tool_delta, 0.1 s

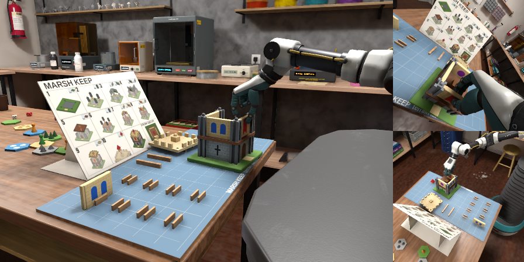R 144 209 883, -3 100 3, -86 -4 51, 11, tips 15 33 124, 23 59 125, 6 59 125, -10 43 56, -22 42 51. Base. Camera 357, 0 27 96, 100 0 0

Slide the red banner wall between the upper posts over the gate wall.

R502501480500500500514t500493500i500508500m500508500r500498502l500499503 B500500500
